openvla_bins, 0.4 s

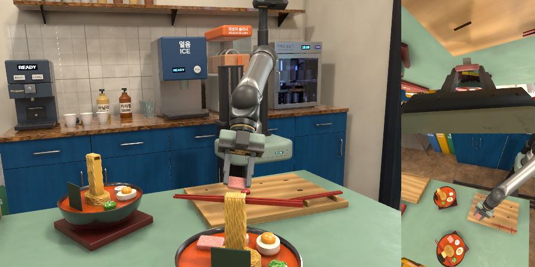R 88 114 775, -14 92 -37, 99 12 -7, 43. Base. Camera 1224, -3 -98 -19

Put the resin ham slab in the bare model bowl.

52 114 137 107 158 142 76 128 128 128
